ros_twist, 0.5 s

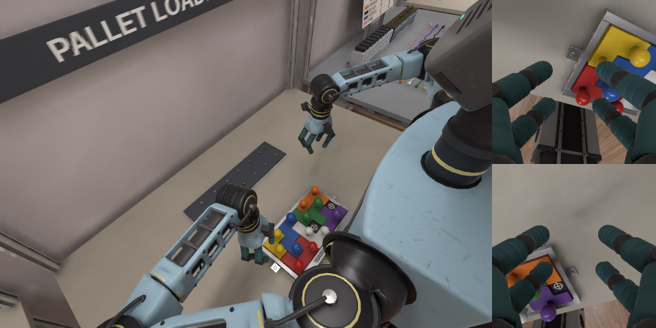R 375 -257 1010, 0 0 -100, -35 -94 0, 40, tips 19 -28 131, 19 28 131, -19 28 131, -19 -28 131. L 279 140 990, -20 -9 -98, 39 -92 1, 35, tips 19 26 131, 19 -26 131, -19 -25 131, -19 25 131. Base. Camera 92 326 1651, 49 -43 -76, -73 -68 -8

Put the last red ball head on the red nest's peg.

right_twist: {linear: {x: 0.000, y: 0.001, z: 0.000}, angular: {x: 0.00, y: 0.00, z: 0.00}}
right_gripper: {position: 0.040}
right_thumb: {thumb_x: 0.000, thumb_y: 0.000, thumb_z: 0.000}
right_index: {index_x: 0.000, index_y: 0.000, index_z: 0.000}
right_middle: {middle_x: 0.000, middle_y: 0.000, middle_z: 0.000}
right_ring: {ring_x: 0.000, ring_y: 0.000, ring_z: 0.000}
left_twist: {linear: {x: 0.143, y: 0.180, z: 0.031}, angular: {x: 0.19, y: -0.27, z: 0.59}}
left_gripper: {position: 0.035}
left_thumb: {thumb_x: 0.000, thumb_y: 0.000, thumb_z: 0.000}
left_index: {index_x: 0.000, index_y: 0.000, index_z: 0.000}
left_middle: {middle_x: 0.000, middle_y: 0.000, middle_z: 0.000}
left_ring: {ring_x: 0.000, ring_y: 0.000, ring_z: 0.000}
cmd_vel: {linear: {x: 0.000, y: 0.000}, angular: {z: 0.000}}
